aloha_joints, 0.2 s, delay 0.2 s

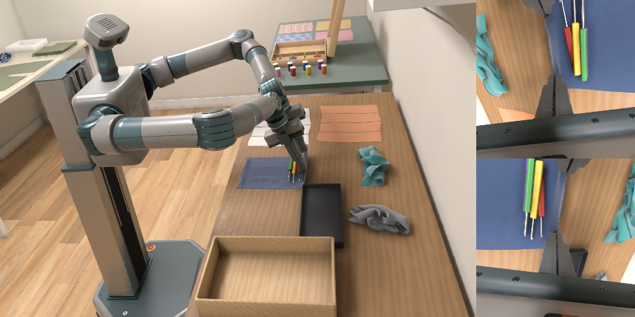R joints 100 23 -106 100 75 -73 -7, 692 -79 66, 37 -2 -93, 93 -5 37, 1. L joints 101 20 -108 97 77 -69 -12, 700 47 65, 37 -2 -93, -93 6 -37, 2. Torso joints 606. Base. Camera 711 -1421 895, -15 85 -50, 99 10 -13
[1.763, 0.350, -1.886, 1.690, 1.336, -1.197, -0.217, 0.01, 1.744, 0.408, -1.851, 1.742, 1.301, -1.276, -0.115, 0.00, 0.606, 0.000, 0.000, 0.000]

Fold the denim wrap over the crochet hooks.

[1.731, 0.358, -1.957, 1.799, 0.977, -1.150, 0.029, 0.00, 1.713, 0.407, -1.925, 1.843, 0.963, -1.251, 0.103, 0.00, 0.606, 0.000, 0.000, 0.000]
